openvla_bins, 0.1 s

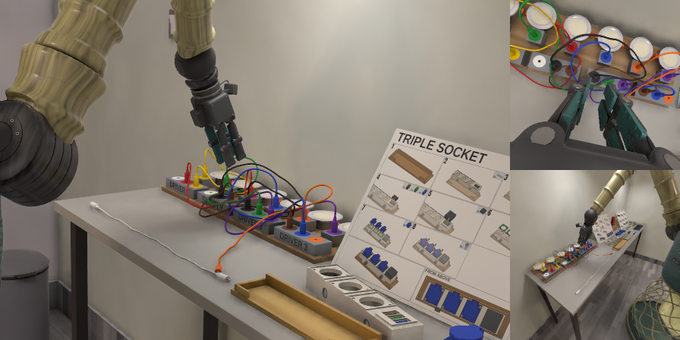R -56 -36 1866, 30 85 44, 57 21 -79, 24. Camera 1422, 4 -97 -24

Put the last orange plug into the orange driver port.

128 128 128 128 128 128 54
